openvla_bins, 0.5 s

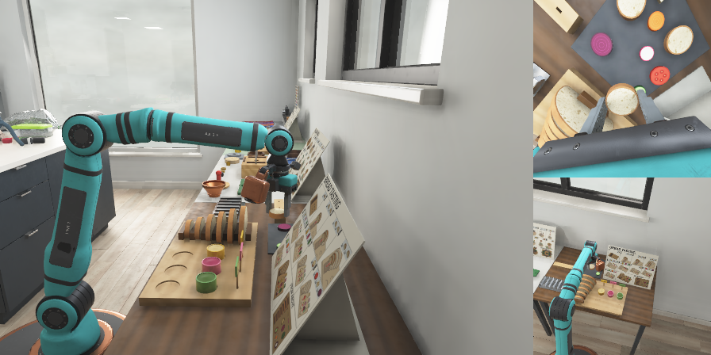R 35 105 1126, -1 96 28, 86 14 -49, 53. Base. Camera 520, 1 -96 -27

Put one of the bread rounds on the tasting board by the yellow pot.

45 123 84 128 128 128 114 128 128 128
